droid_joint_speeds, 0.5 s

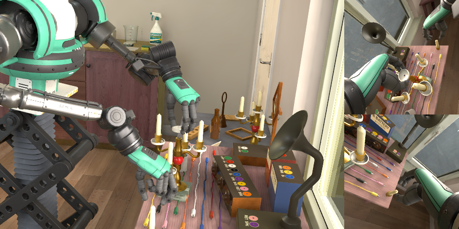R joints 24 83 -40 117 47 -43 44, 466 -341 180, 1 0 -100, 100 5 1, 31, tips 15 24 125, 24 70 125, 6 70 126, -10 40 66, -21 39 60. L joints 57 10 -58 102 32 -82 30, 478 -111 280, 2 -1 -100, -79 61 -3, 35, tips 15 -21 124, 24 -71 125, 6 -70 125, -10 -43 56, -22 -42 51. Torso joints 245. Base. Camera 657 -1238 703, -17 93 -32, 98 20 6

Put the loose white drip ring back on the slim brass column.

[-0.05, -0.03, -0.03, -0.03, -0.10, 0.04, 0.07, 0.68, 0.000, 0.000, 0.000, 0.000, 0.000, 0.000, 0.000, 0.000, 0.000, 0.000, 0.000, 0.000, 0.000, 0.000, 0.000, -0.03, 0.00, -0.02, -0.04, -0.01, 0.05, -0.01, 0.79, 0.000, 0.000, 0.000, 0.000, 0.000, 0.000, 0.000, 0.000, 0.000, 0.000, 0.000, 0.000, 0.000, 0.000, 0.000, 0.000, 0.000, 0.000, 0.000]
